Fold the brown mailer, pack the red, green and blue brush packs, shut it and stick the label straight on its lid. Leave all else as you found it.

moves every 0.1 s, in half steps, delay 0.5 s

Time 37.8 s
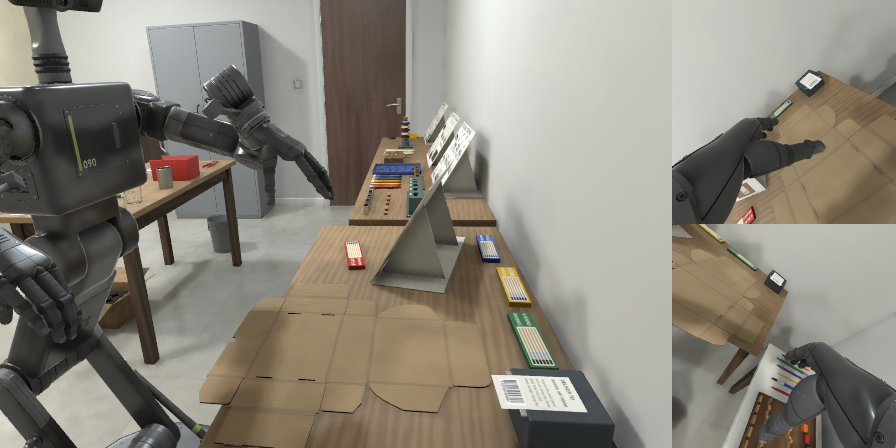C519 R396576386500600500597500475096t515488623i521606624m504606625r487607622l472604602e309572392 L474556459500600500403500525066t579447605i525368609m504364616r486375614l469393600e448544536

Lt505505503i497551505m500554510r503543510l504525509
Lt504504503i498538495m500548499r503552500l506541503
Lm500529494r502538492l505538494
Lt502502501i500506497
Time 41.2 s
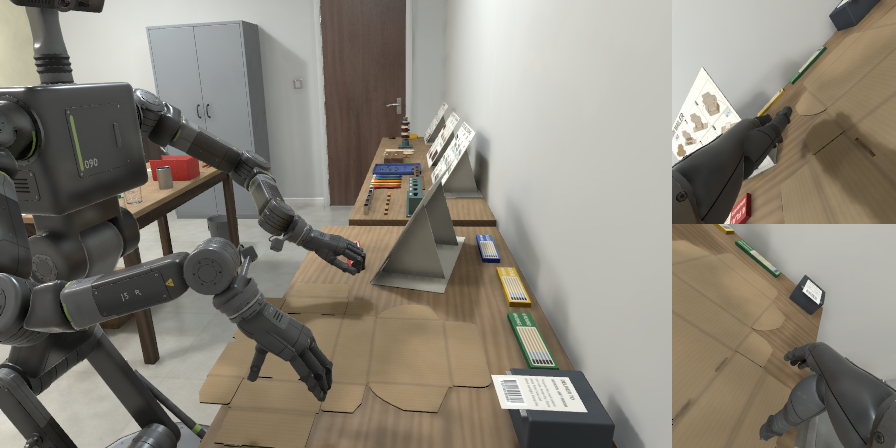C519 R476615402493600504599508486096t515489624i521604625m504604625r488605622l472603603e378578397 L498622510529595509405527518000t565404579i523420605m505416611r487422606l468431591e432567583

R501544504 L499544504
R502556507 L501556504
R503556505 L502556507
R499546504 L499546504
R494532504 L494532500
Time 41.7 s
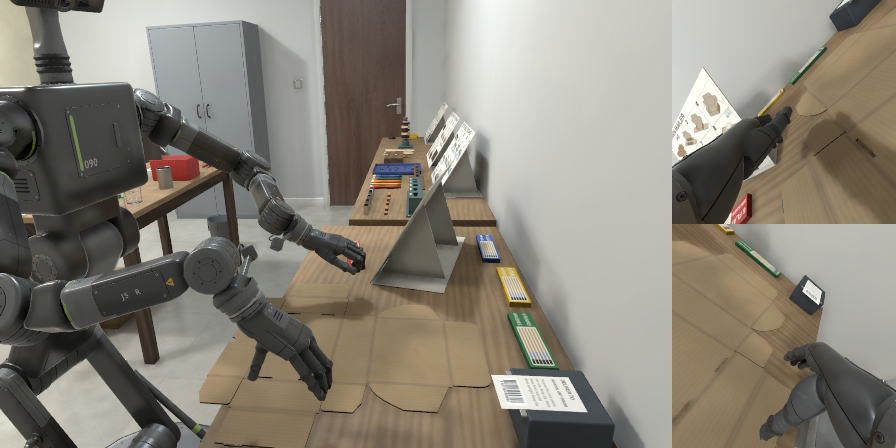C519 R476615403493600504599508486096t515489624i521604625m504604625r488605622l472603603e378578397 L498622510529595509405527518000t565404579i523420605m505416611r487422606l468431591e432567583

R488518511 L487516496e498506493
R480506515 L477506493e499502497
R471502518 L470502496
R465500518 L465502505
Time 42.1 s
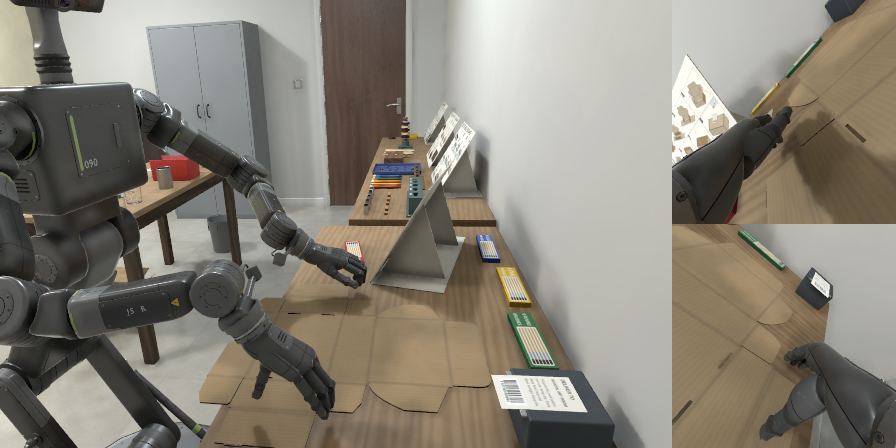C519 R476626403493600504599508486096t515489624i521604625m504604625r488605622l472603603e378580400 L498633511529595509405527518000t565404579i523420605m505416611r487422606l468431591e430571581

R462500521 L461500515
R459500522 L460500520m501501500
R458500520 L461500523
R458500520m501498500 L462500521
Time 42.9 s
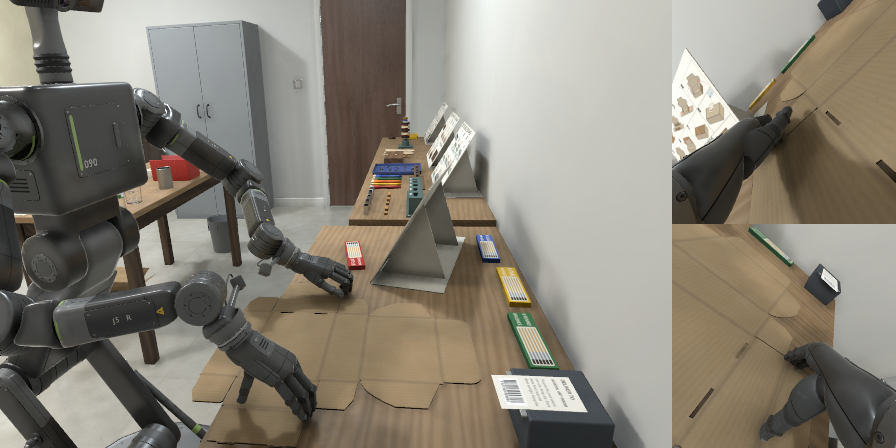C519 R467630409494600504599507486096t515489624i521605625m504606625r488605622l472603603e368585401 L489638512530595509406528518000t565404579i523420605m505415611r487422606l468431591e426574584

Rm500496501
L499502502
Rr500501500 L499500502
R501492498t500498500i500502500m500498501r500502500l500501499 L503488505e506488506
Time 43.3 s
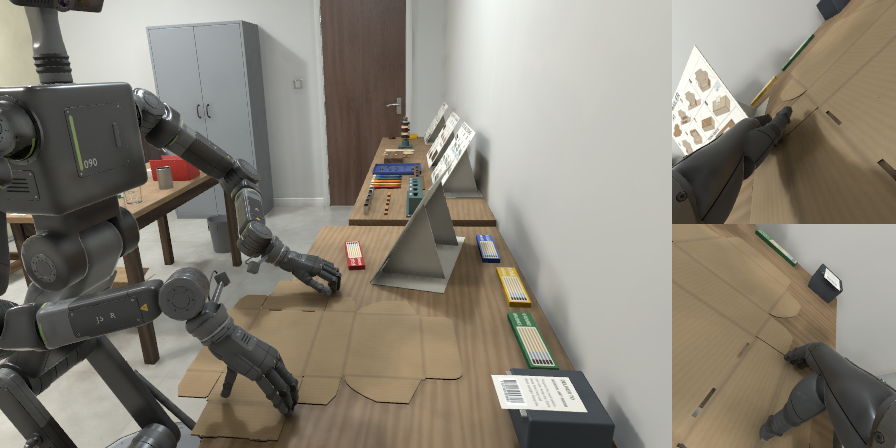C519 R460630413494600504599507485096t515489624i521604625m504606625r488605622l472603603e362586400 L482638516530595509406528518000t565404579i523420605m505415611r487422606l468431591e422574589

R503476499 L509474505e511482510
R506458521499500496500m499499501 L532458494494502500500e520478504
R504450552500500487500m499502500 L555450480489502503500m500499500
R492456575501500484500 L576452472486502504500
R479466584501500484500m500502499 L583462464484502503500
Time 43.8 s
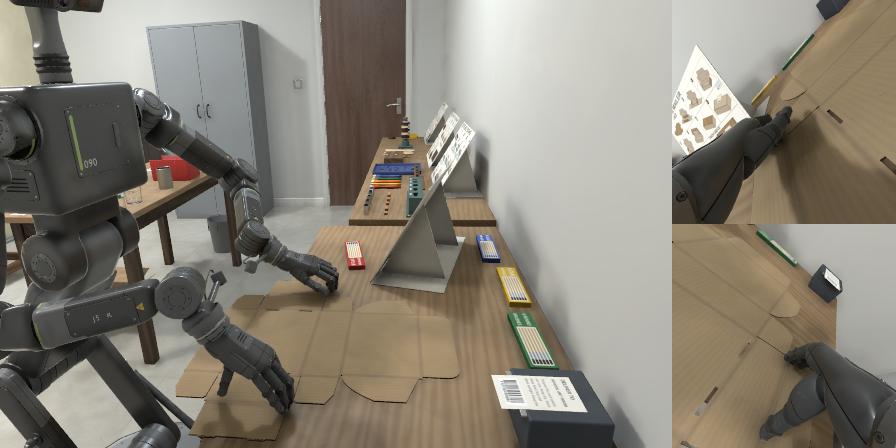C519 R459630413494600504599507486096t515489623i521604625m504605625r488605622l472603603e361587400 L481638516529595509406527518000t565404579i523420605m505415611r487422606l468431591e422574589

R468478584502500482500 L589472460485500501500
R462486584502500482500 L592478457485500501500e536486449
R457492581502500482500 L590486456485502501500e538484443
R455498578501500484500 L588492457485502501500
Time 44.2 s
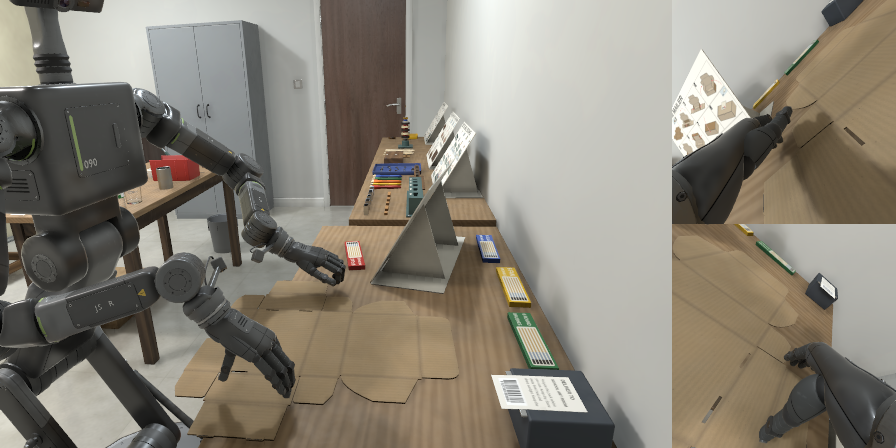C519 R460623418498600504599503486096t515488623i521605625m504604626r487607622l472604602e362587401 L487631515529596505405527518000t565404579i523420605m505417611r487422606l468431591e426570590

R457506574501500484500 L583502458487502502500
R459512569501500485500 L578508460487500502500
R463522555501500485500 L569522464487500502500
R470532541502500488500 L559534469487500500500
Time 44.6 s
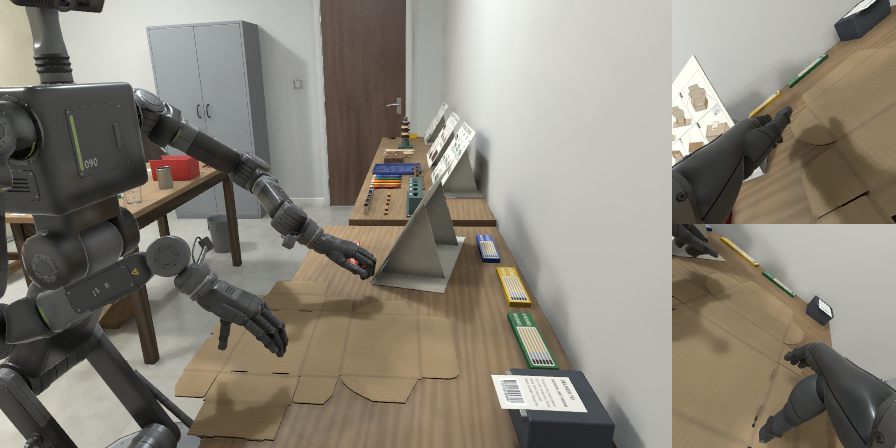C519 R455618436511599505598490485096t515488623i521605625m504606625r487607622l472604602e355592408 L506625506526596495405527515000t565404579i523420605m505416611r487422606l468431591e433567581

R482540523501498492500 L539544477490502499500
R493542508 L519546487492502499500
R497538501e492498499 L504532495
R498530499 L498512499
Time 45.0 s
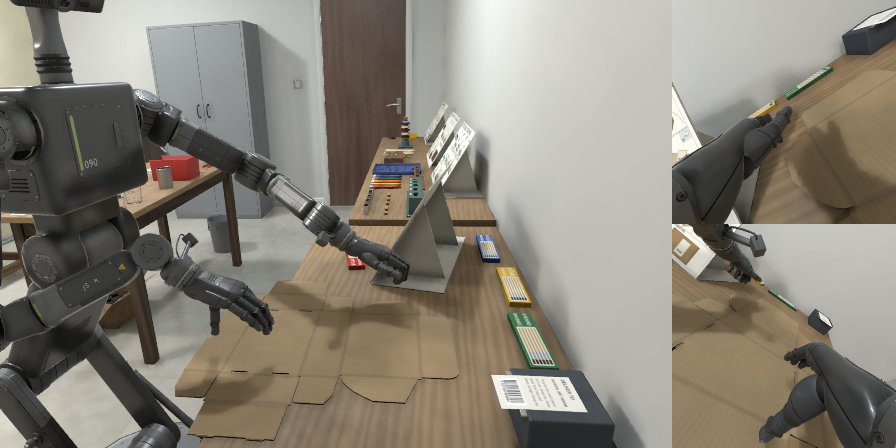C519 R446619452523597506596478485096t515488623i521605625m504606625r487607622l472604602e344597417 L524625497523596484404526514000t565404579i523420605m505416611r487422606l468431591e439565566

R498520499
hold
hold
hold
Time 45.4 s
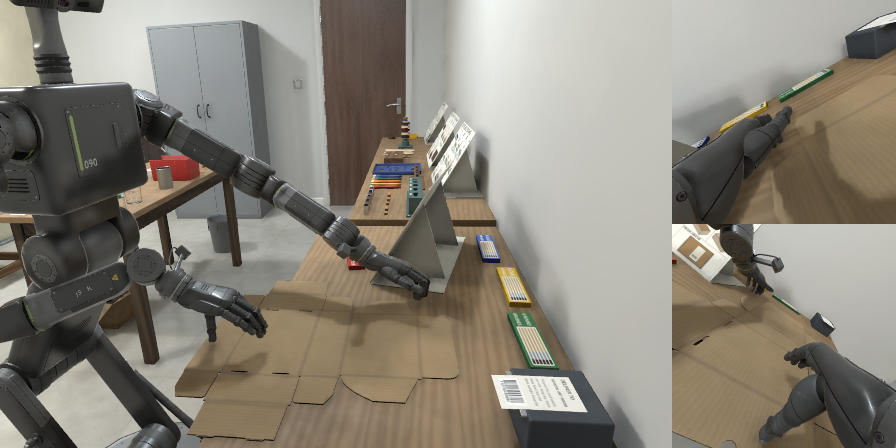C519 R443627457529596506595472485096t515488623i521605625m504606625r487607622l472604602e336599422 L534634492522595476404526513000t565404579i523420605m505416611r487422606l468431591e440565548

L500498500
hold
hold
hold
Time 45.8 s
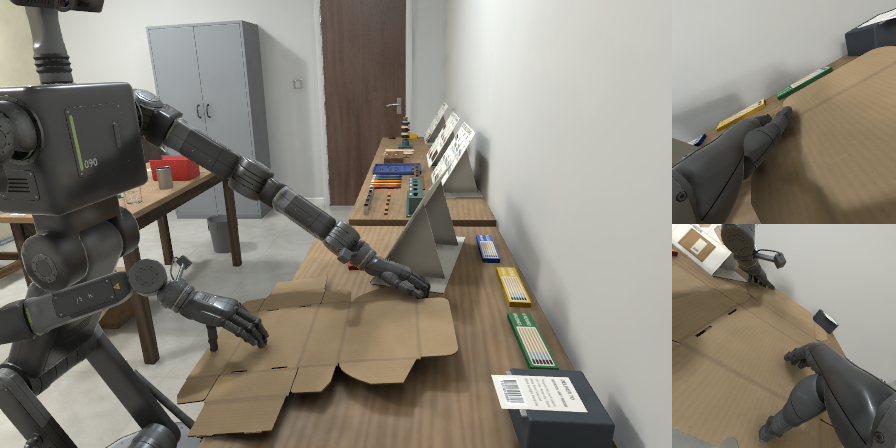C519 R443632457529596506595472485096t515488623i521605625m504606625r487607622l472604602e335598422 L533635491522594476404526513000t565404579i523420605m505416611r487422606l468431591e440565547

L485498501
L473496504
L468494506
R498500499501500503500 L471486505497500501500e495506547
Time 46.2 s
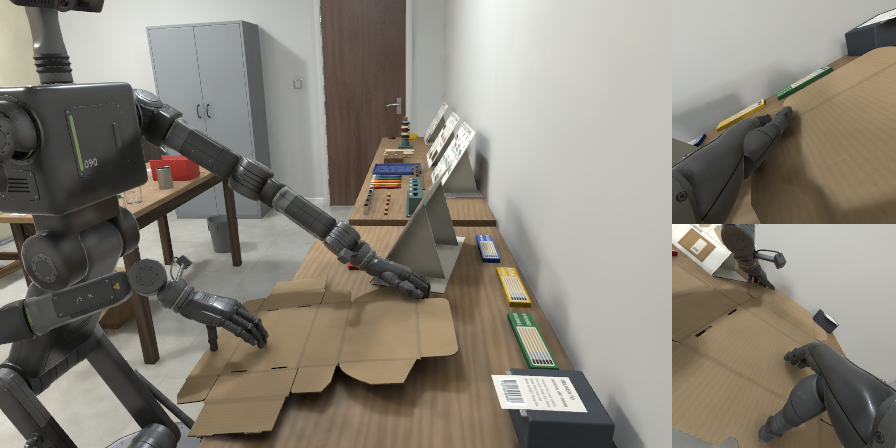C519 R443632457529596506595473485096t515488623i521605625m504606625r487607622l472604602e335598422 L534636491522594476404526513000t565404579i523420605m505416611r487422606l468431591e440565546

R501500498505498518500 L476466503491502501500e502496553
R506502496509496537500 L480444502485504501500e503488562
R509500497510494545500 L472422503478506503500e499482580
R508504496508494545500 L460408506472508503500
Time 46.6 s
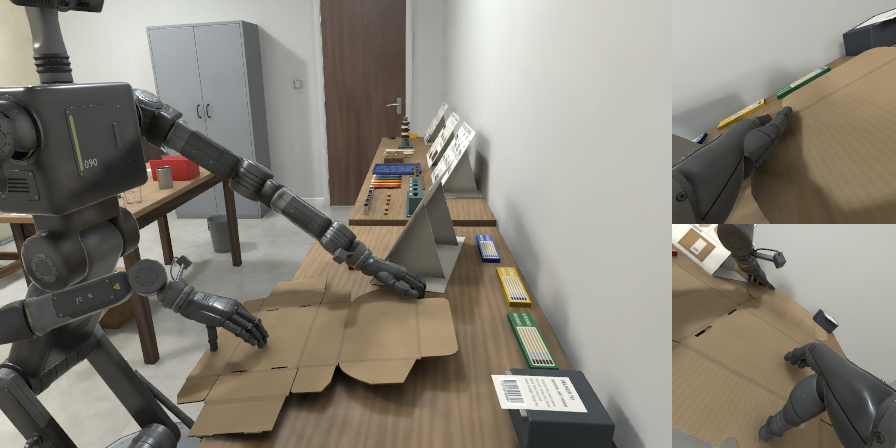C519 R443632457529596506595473485096t515488623i521605625m504606625r487607622l472604602e335598422 L530635492523594476404526513000t565404579i523420605m505416611r487422606l468431591e439567551

R503508499506496532500 L446406510468514502500
Rm501502501 L433412512468520500500i500499500
Rm501502502 L422422512469520498500
Rm501503502 L416432512471520499500
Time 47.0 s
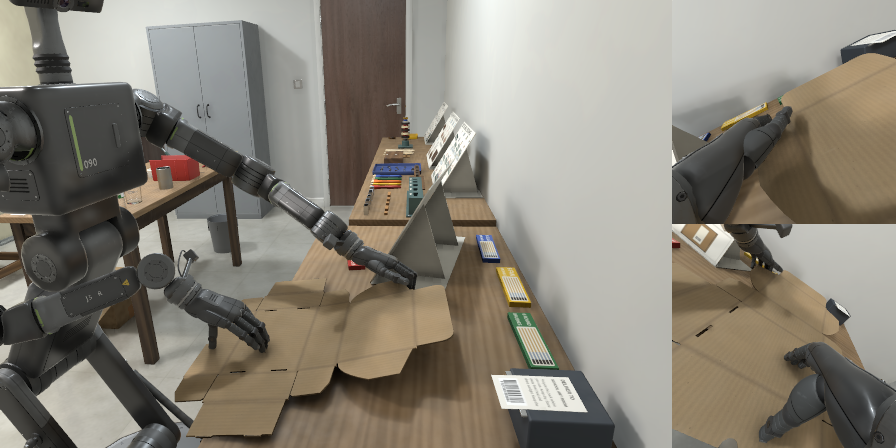C519 R443632457512599511598489486096t515488623i521605625m504606625r487607622l472604602e342598419 L525627492522593469404526512000t565404579i523420605m505416611r487422606l468431591e439567562

L410442512480518498500i500502500
L407452514492514493500e455494565
Rm501503502 L403466512499510491500e452500558
L401480514499510489500i500503499e447506552
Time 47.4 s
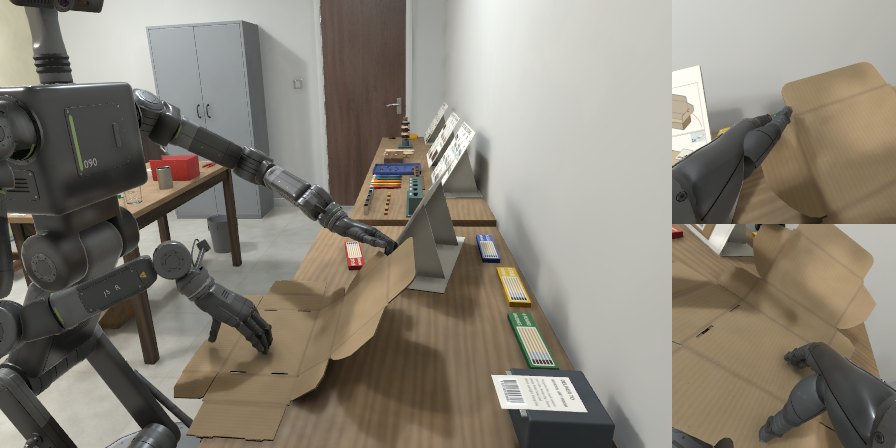C519 R444630457498599514599504488096t515488623i521605625m504605624r487607622l472604602e352597417 L513607493517583447406529516000t565404579i523418605m505416611r487422606l468431591e435563582

Rm501504502 L397494513500510487500
Rm501504501 L399504513502510488500
R497520501 L405516513501510490500
L412528513501510490500
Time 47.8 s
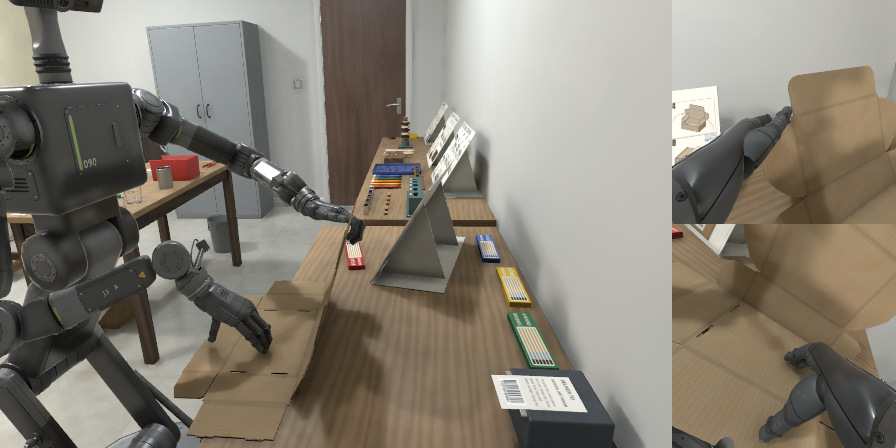C519 R443630457498599514599503488096t515488623i521605625m504605625r487607622l472604602e351597417 L493596496513576437409535523000t565404579i523418606m505416611r487422606l468431591e426562598

Rm501504500 L423534510501510490500
L434536508501508490500
L449534507501504492500
L470526503499502496500
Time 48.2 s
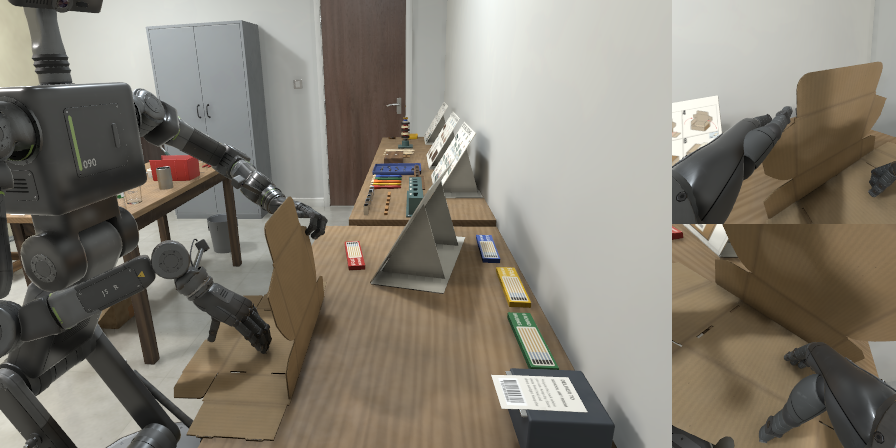C519 R443630457499599513599503488096t515488623i521605625m504606626r487607622l472604602e351597417 L471594499516575436414543529000t565404579i523420605m505416611r487422606l468431591e413565608

Rm501505501 L516492495499498504500
L565462488499496510500e573466495
L595450485499494515500
L602458485501492517500
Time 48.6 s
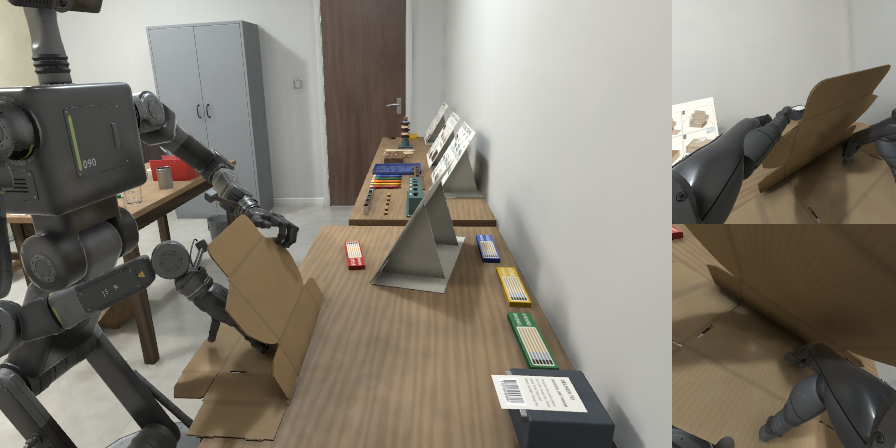C519 R443630457499599513599503488096t515488623i521605625m504606625r487607622l472604602e351597417 L455601502518575436420549534000t565404579i523420605m505416611r487422606l468431591e399569613

L602468483501490517500
Rm501506500 L605478482499490515500
L607488482499490510500i500499500
Rm502506499 L604494484499490508500
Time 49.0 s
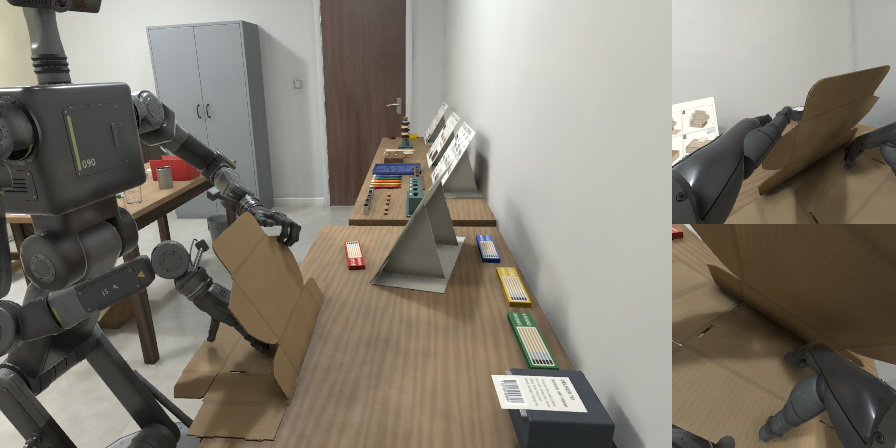C519 R443630457499599513599503488096t515488623i521605625m504606626r487607622l472604602e352597417 L460598501517574435418547532000t565404579i523421605m505416611r487422606l468431591e401569612

L595494485500492506500
L576486487501492504500e543478466
Rm501506500 L520466492509486499500e517490487
L463450498517480493500
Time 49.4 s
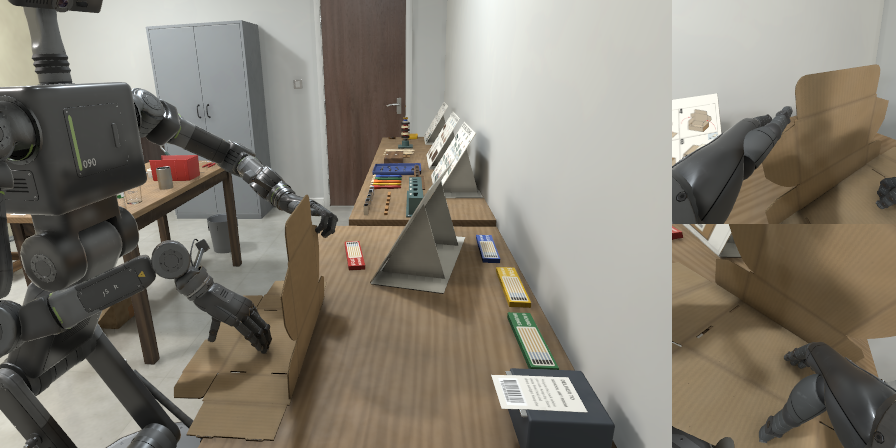C519 R443630457499599513599503488096t515488623i521605625m504605626r487607622l472604602e352597417 L482592498512576436411537526000t565404579i523421605m505416611r487422606l468431591e418562606

Rm501507501 L425460497520478492500
L412482492521476492500
Rm501507501 L408508485522476490500
L414524480522476490500e493550456
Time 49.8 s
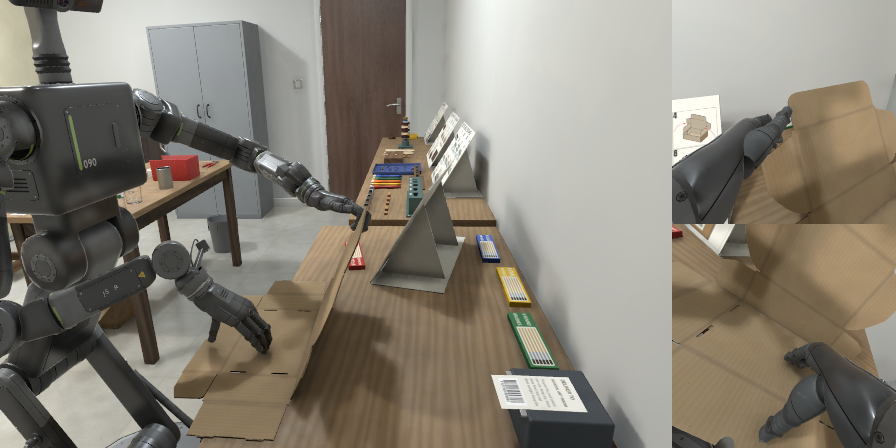C519 R443630457498599513599503488096t515488623i521605625m504606625r487607622l472604602e351597417 L500590495513577437408533521000t565404579i523420605m505416611r487422606l468431591e429558598

L416538479521476492500
L425540479519478494500
L452528486512486496500
hold
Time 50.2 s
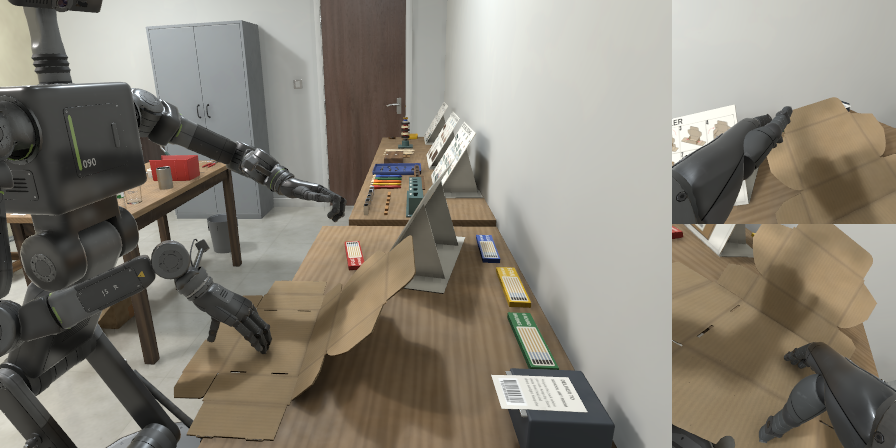C519 R443630457498599513599503488096t515488623i521605625m504607625r487607622l472604602e351597417 L484583495527584452407536510000t565404579i523420605m505416611r487422606l468431591e428561597

Rm501507499
hold
hold
hold
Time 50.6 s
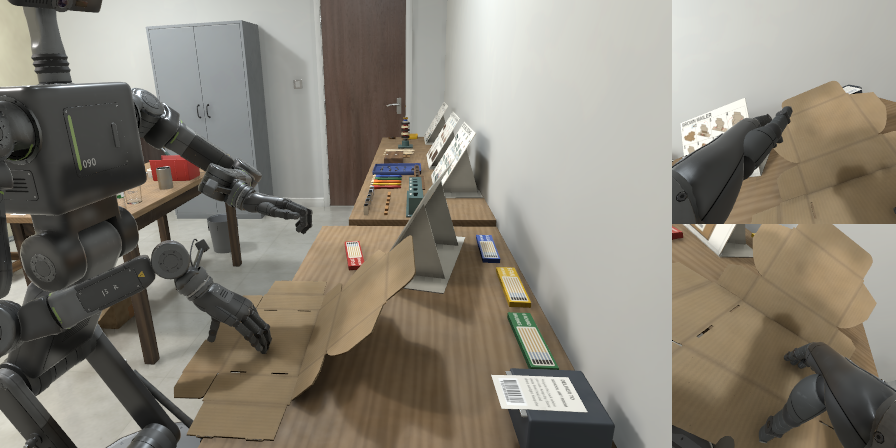C519 R443630457499599513599503488096t515488623i521605625m504606626r487607622l472604602e351597417 L467591492538587469409541501000t565404579i523420605m505416611r487422606l468431591e425573586

L503502497
L506502496
hold
hold
Rm501507500
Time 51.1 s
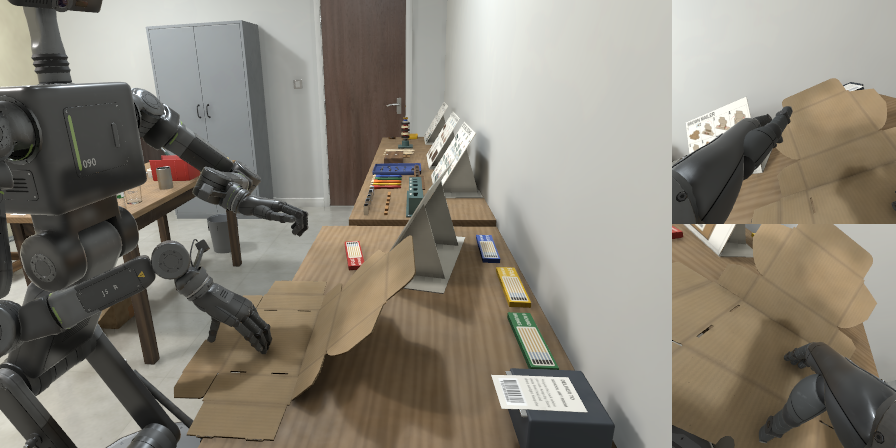C519 R443630457498599513599503488096t515488623i521605625m504606625r487607622l472604602e351597417 L467591492539587471409541500000t565404579i523420605m505416611r487422606l468431591e425575584

hold
Lt501502501i500499502
Rm501507501 Lt511519513i499495511m500498503r500499501
Lt508550532i499486518m499491508r500493508l501496506
Lt482578542i498478516m499485511r501483513l502484513
Rm501507500 Lt447586531m499485509r501476513l503471512
Lt450560514i499494502m500487506r501480507l502469503
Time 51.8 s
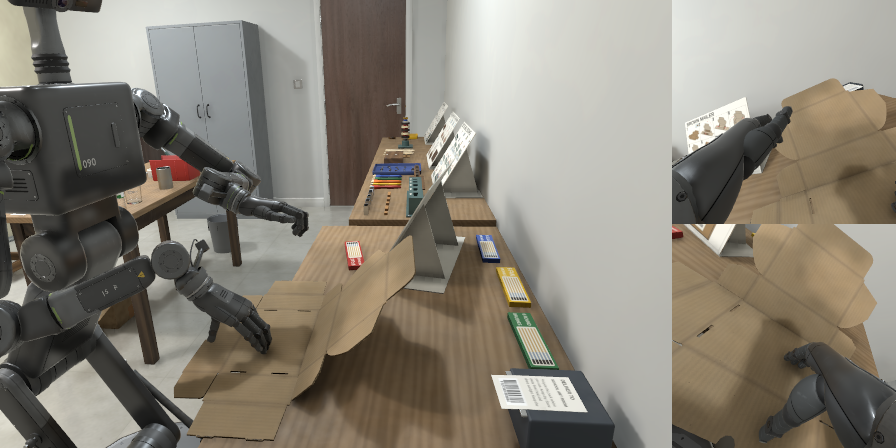C519 R443630457498599514599503488096t515488623i521605625m504607625r487607622l472604602e351597417 L467591491539587471409541500000t565404579i523420605m505416611r487422606l468431591e425575583

Lt465530501i500498500m500493503l502483498
Rm501507499 Lt486513497
Lt492505498
R499508502t500505502i500495501m500497500r500495500l500497502 L490510497503506497500t496494500i500506501m500505500r500506500l501503502
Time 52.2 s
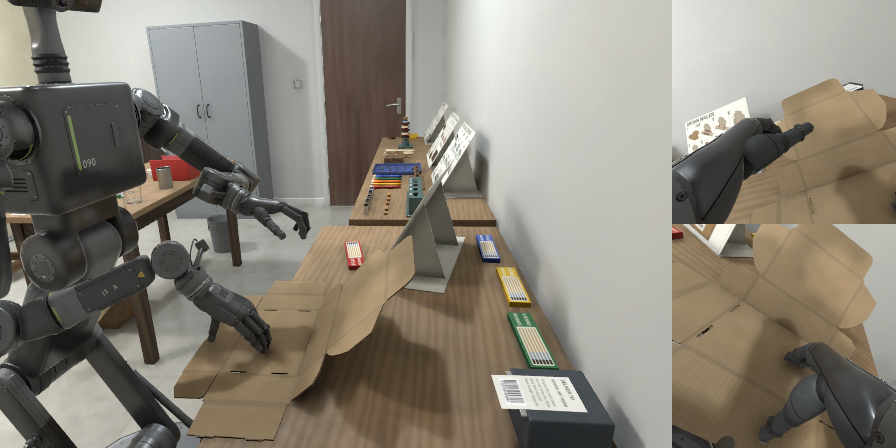C519 R443630457499599513599503488096t515488623i521605625m504606626r487607622l472604602e351597417 L467591491539587471409541500030t572450610i522403623m504406619r487413614l469425599e425575583

R499486502t500510501i500489501m500490500r500490500l501493504 L464526488508516490500t498488501i500513501m500511500r500511500l501507504
R509468499502486507500t500511501i500490500m500488500r500488500l501492504 L439538482510526482500t499487501i500515501m500512500r500512500l500509504e478510516
R528460492500458500500t500512500i500493499m500488500r500488500 L427540480511530480500t500488500i500512500m500512500r500512500l500509504e477510518
R542468488499436497500t500512500i500493499m500488500r500488500l500495503 L422540481511532480500t500489500i500512500m500512500r500512500l500508503e476512515
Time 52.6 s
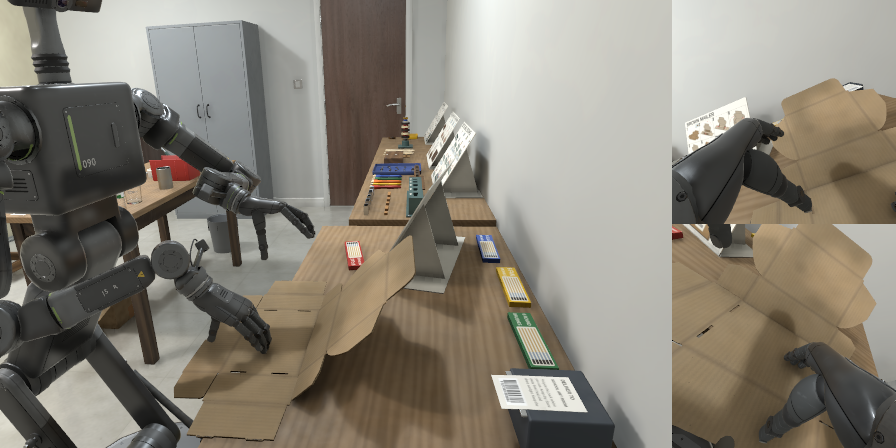C519 R443630457499599513599503488096t515488623i521605625m504606626r487607622l472604602e351597417 L467591491539587471409541500096t519509624i521395624m504394625r488393621l471396602e425575583

R551476487497428495500t500511500i500490500m500488500r500489500l500491503 L418542480511532478500t500488500i500512500m500512500r500512500l500509502e472514514
R554482490498426493500t500508500i500495500m500498500r500496500 L420540480511532478500t500494500i500506500m500512500r500512500l500509501e473514510
R555488493498426493500t500501500i500499500m500499500r500499500l500496501 L421542483511532480500t500496500i500505500m500505500r500505500l500506500e476512509
R554498495500428494500t500502500i500499500m500499500r500499500l499500499 L423546485511532480500t500498500i500503500m500505500r500505500l500505500e479512506
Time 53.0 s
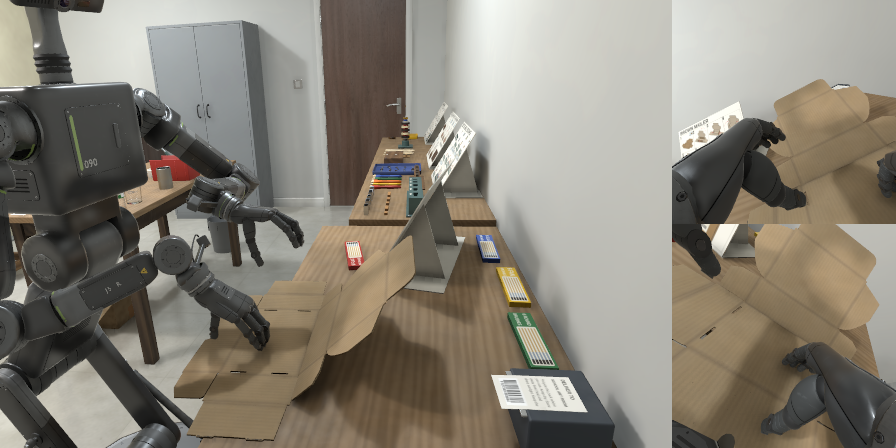C519 R444627457495599514599506492084t515497624i521593626m504598625r488597622l472598605e354596416 L460596489542586470413547512079t515500625i521407625m504404625r488403621l472403606e422577585

R551508498500432494500t501516498i500491499m500493499l499500499 L425546484511530480500t500497500r500502500l500505500e482512503
R544518502501436492500t500501500i500499500m500499500l499504499 L430550483511530480500t500501500i500501500m500501500e484512499
R530526504499440491500i500501500m500498500l500501499 L438554484510530482500t500493499i500505499m500502499e489510496
R518532504498454493500i500503500l499502498 L449558488510528482500t500499500i500501500m500501500e493508496
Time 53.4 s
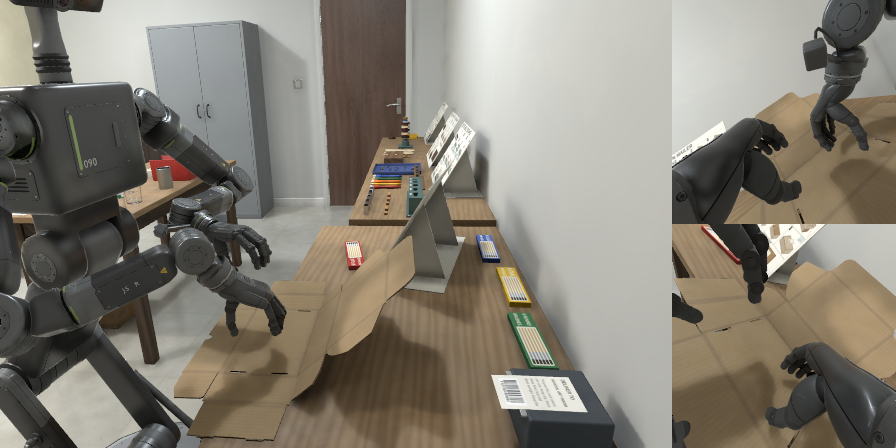C519 R454622455492599508591504540060t515510624i521584626m504585625r488584622l473586610e368587405 L444605485548581467427558535052t515487625i521421626m504418626r488419622l472415609e417579588

R508532502499476497500m500499500l499501499 L464560488509526484500t500495500i500502500m500502500e499506491
R500530500 L477560488509524486500t500501500i500497500m499500500e501504490
R498528499 L487554489509522486500i500498500e506502487
R498522499 L503542490506518489500m500499500
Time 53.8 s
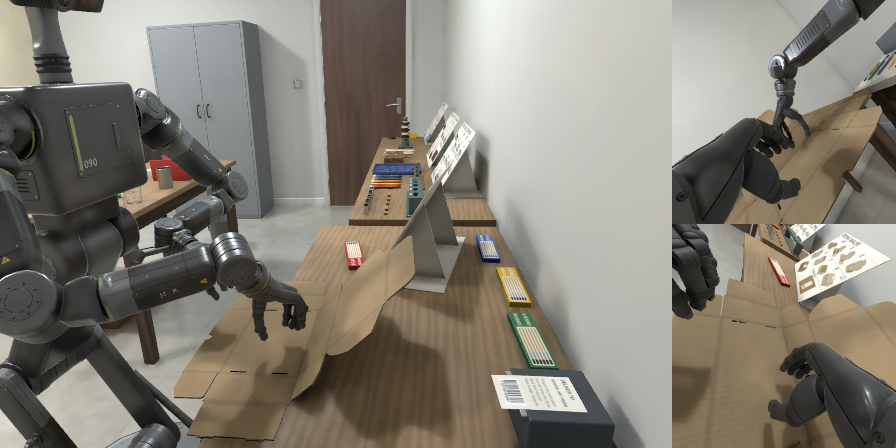C519 R464623454494600504560501580047t516519624i521579625m504582625r488583622l473583611e383580404 L428615481552577462446564555047t515485625i521423626m504423626r488423622l472421609e412582588

L530520493
R497518497 L546502494
L546492494
Rt499501500m499502501 L537482495501492504500
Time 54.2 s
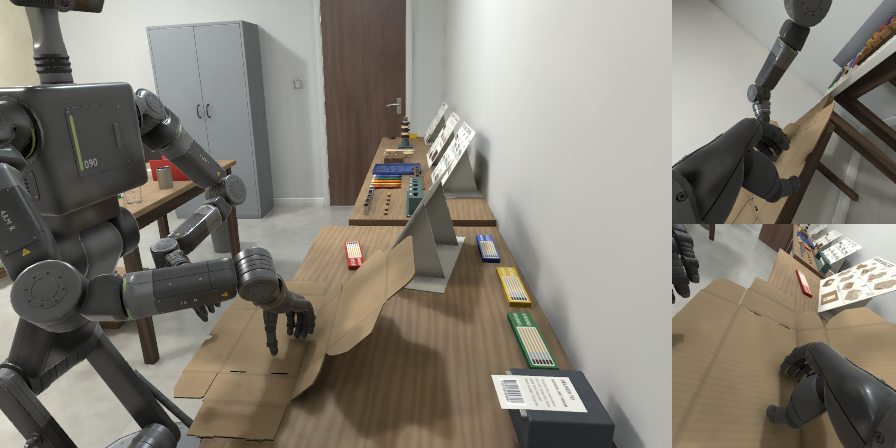C519 R467630454495600502542500591056t515512624i521582625m504582625r488583622l472584610e388578408 L420627478554573457466565568041t515481624i521426625m504424625r488423622l472421609e411584586

Rm499503502 L529464495502476513500e505500491
Rt499502500 L532450494506460525500t499501500i500498500m500499500r500499500l500498500e503508478
L545446492513450538500t498499500e511510461
Rm500503502 L556450491516448547500t497498500i500497500m500497500r500497500l500497500e522508446
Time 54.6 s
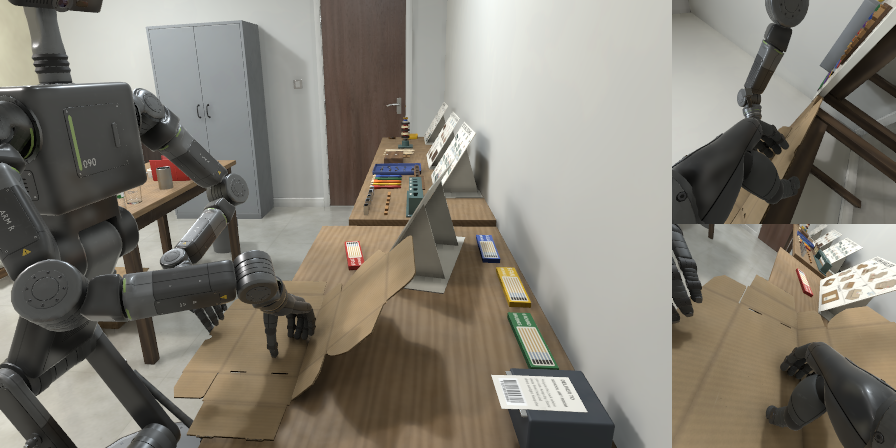C519 R467631455496600502542500591056t515510624i521582625m504581624r488583622l472585610e389579409 L424633476554571455475565572044t515483624i521424625m504424625r488423622l472421609e414583585

L566458490515448551500t497495500e529502436
L574468493512450552500t497494500i500497500m500497500r500497500l500497500
L578478498508450553500t498493500m500498500
Rm501503502 L575490502501454549500i500497500m500497500r500497500l500497500
